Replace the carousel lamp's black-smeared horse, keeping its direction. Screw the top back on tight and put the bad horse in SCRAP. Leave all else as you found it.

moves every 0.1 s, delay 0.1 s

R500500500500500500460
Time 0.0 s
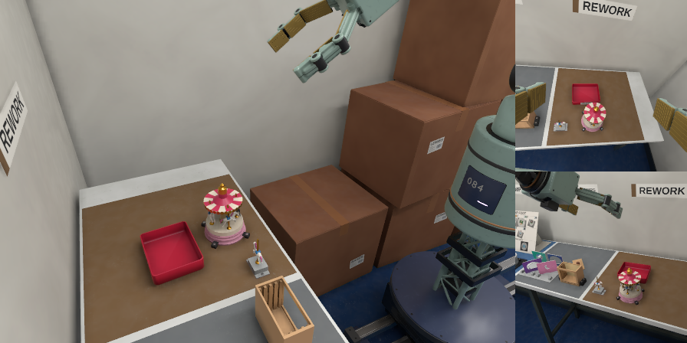C533 R512552430425564486475493597176e658416466

R498503500500500499460
R495508499500500498460
R489518499500499494500
R483529499500498490460
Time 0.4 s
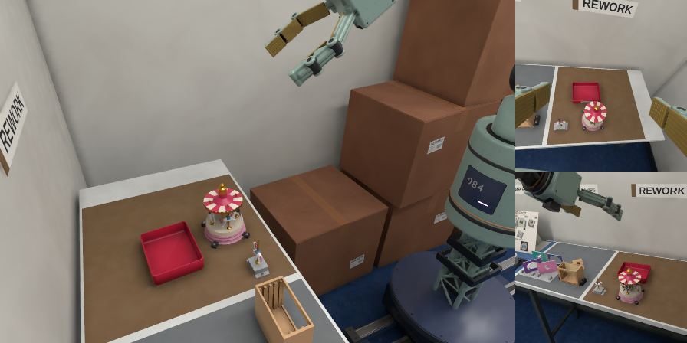C533 R511555430426566485475493597159e656417465

R477537499501498487460
R475541498501497485460
R476541497501497484460
R476540498502497483460
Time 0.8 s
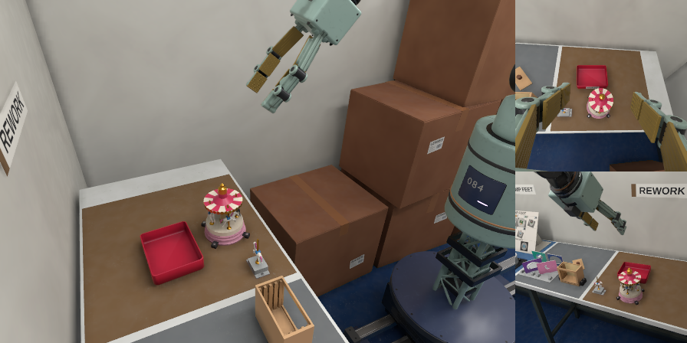C533 R499573429445582484470499595094e632426462

R477538498503497484460
R477539498503497484462
R477539498504497484500
R476539498505497485500
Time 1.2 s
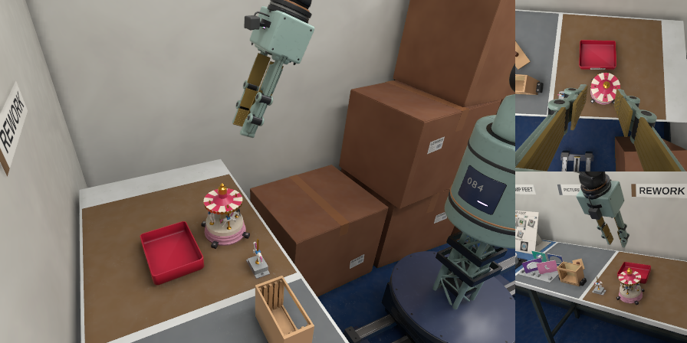C533 R491588429466593486466502594044e614435460

R477540498506497486500
R478540499506498487500
R479540499506498489500
R481539499506499491500
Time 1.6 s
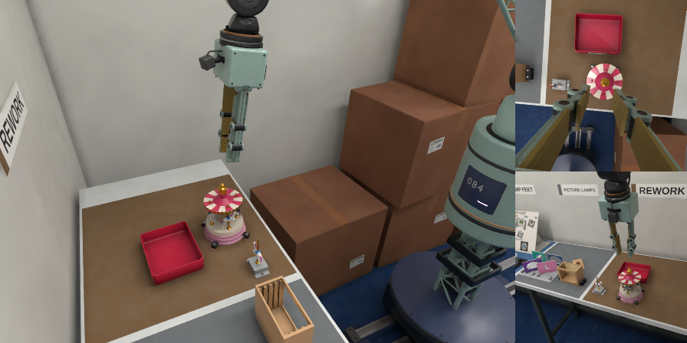C533 R479608428492599495462502592042e584460453

R486535498505499493500
R492525498503500496500
R497515500501500499500
R500506500
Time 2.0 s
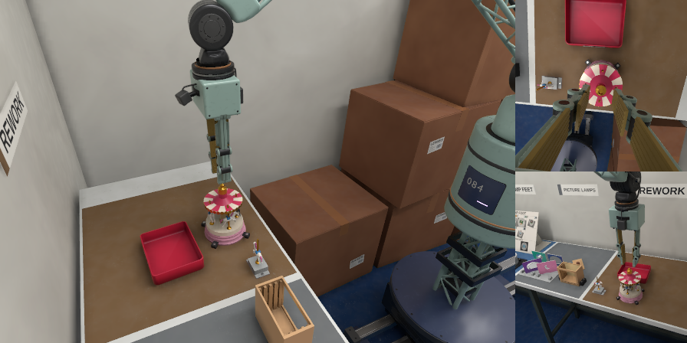C533 R475619428501600500461500592042e573472450

R500503500500500501500
hold
hold
hold
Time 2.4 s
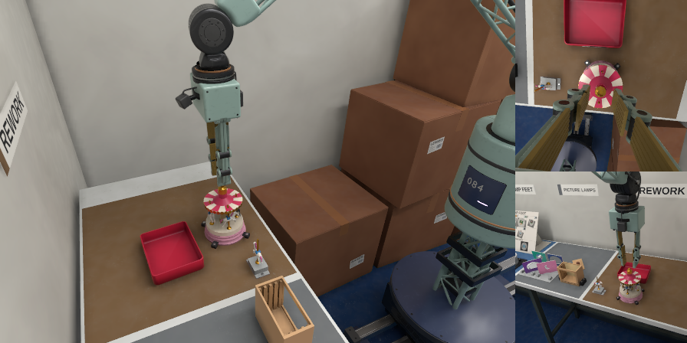C533 R475620428500600500461500592042e573473449

R501504500
R502510500
R501517500
R500521500
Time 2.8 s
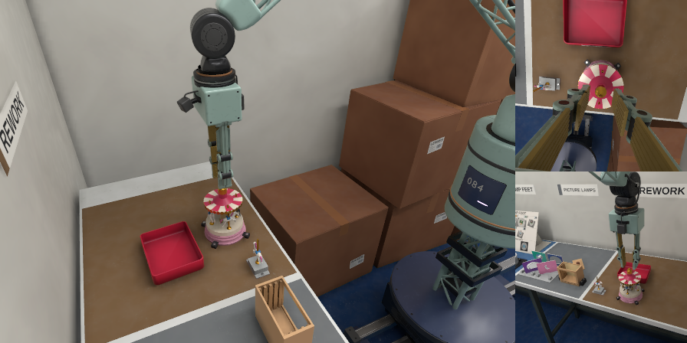C533 R476623428500600500461500592042e572473449

R500518500
R501511500
R501505500
hold
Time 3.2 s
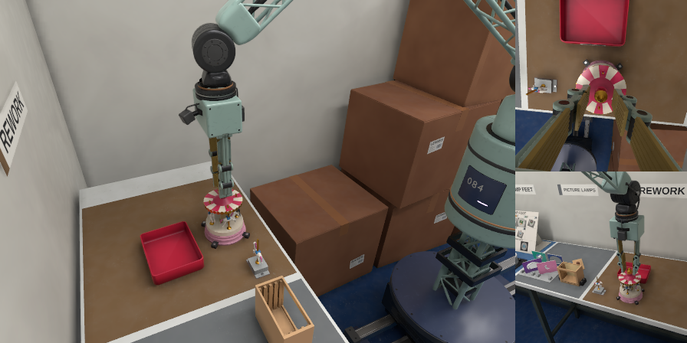C533 R476630428500600500461500592042e570477449

hold
R500499500500500500468
hold
hold
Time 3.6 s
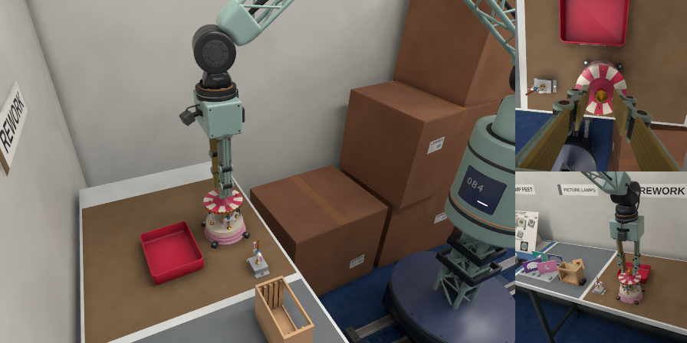C533 R476630428500600500461500592040e570477449

hold
hold
hold
hold
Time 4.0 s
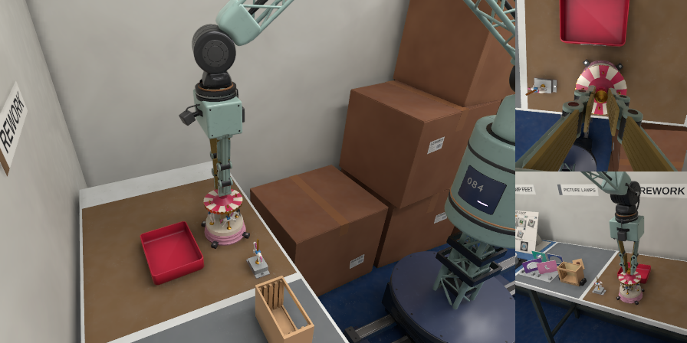C533 R476630428500600500461500592022e570477449

hold
hold
hold
R500500500500483500500
R500500500500466500500
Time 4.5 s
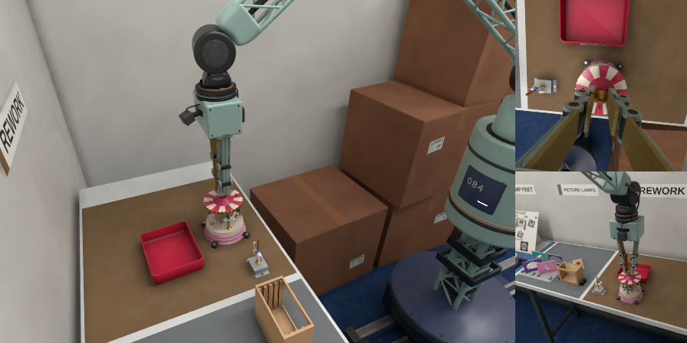C533 R476630428500600500458500591021e570477449

R500500500500461500500
R500500500500461500500
R500500500500461500500
R500500500500461500500
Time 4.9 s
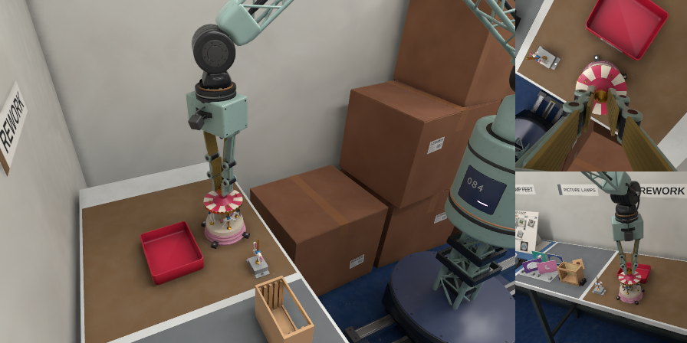C533 R476630428500600500418500558021e570477449

R500500500500461500500
R500500500500460500500
R500500500500461500500
R500500500500461500500
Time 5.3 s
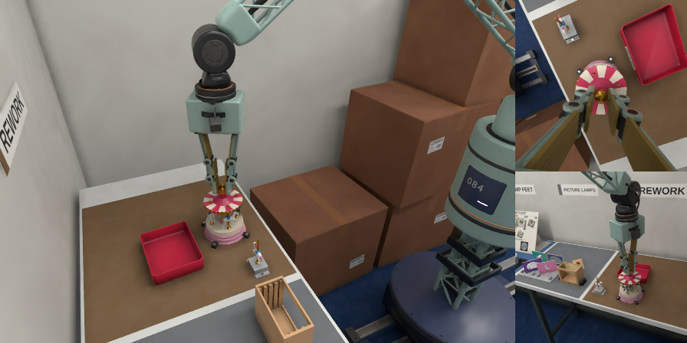C533 R476630428500600500400500500021e570477449

R500500500500461500500
R501500500500461500500
R501500500500461500500
R501500500500461500500
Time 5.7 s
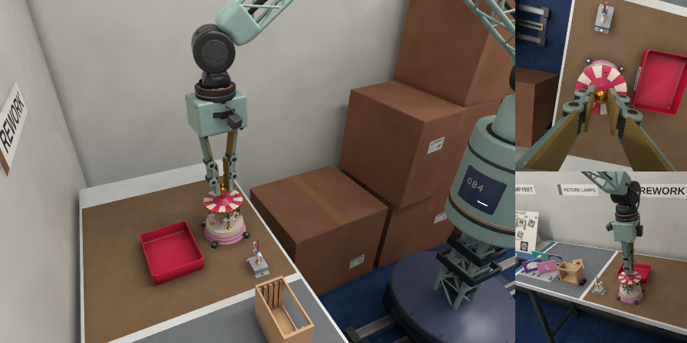C533 R476630428500600500417500444021e570477449

R501500500500461500500
R501500500500461500500
R501500500500461500500
R501500500500460500500
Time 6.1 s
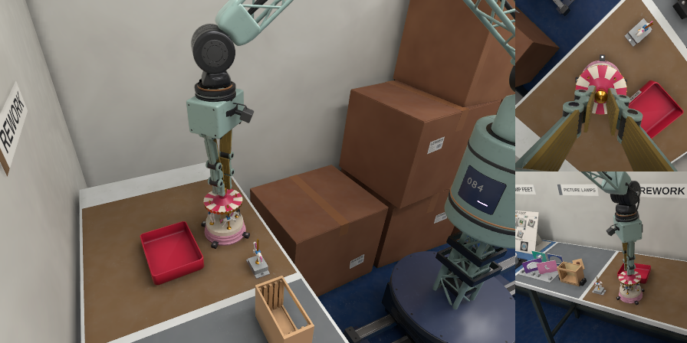C533 R476630428500600500471500404021e570477448

R501500500500461500500
R501500500500461500500
R501500500500461500500
R501500500500461500500
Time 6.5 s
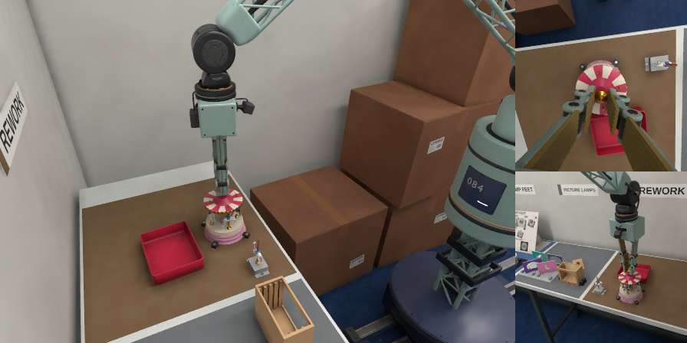C533 R476630427500600500524500403021e570477448

R501500501500461500500
R501500501500461500500
R501500501500461500500
R501500500500460500500
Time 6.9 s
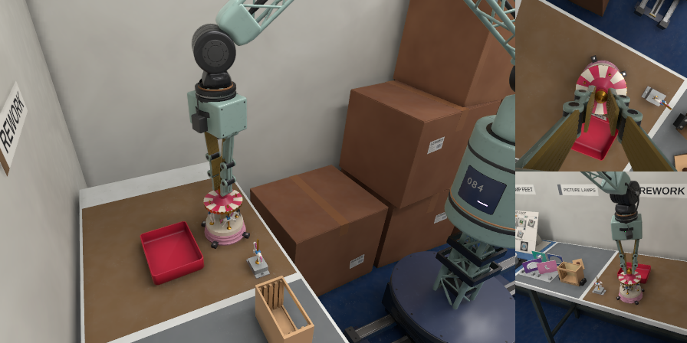C533 R476630427500600500579500439021e570477448

R501500501500461500500
R501500501500461500500
R500500501500461500500
R500500501500461500500
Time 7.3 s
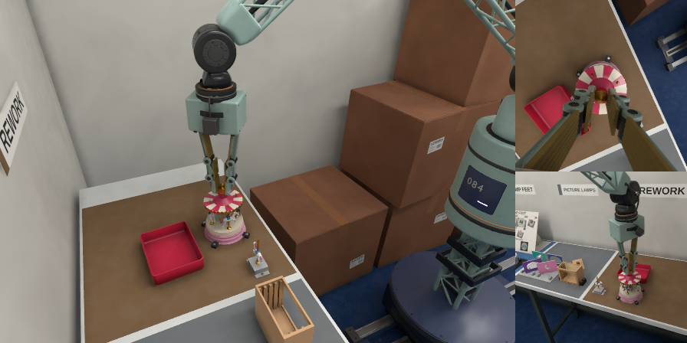C533 R476630427500600500599500488021e570477448

R500500501500461500500
R500500501500461500500
R500500501500461500500
R500500501500461500500
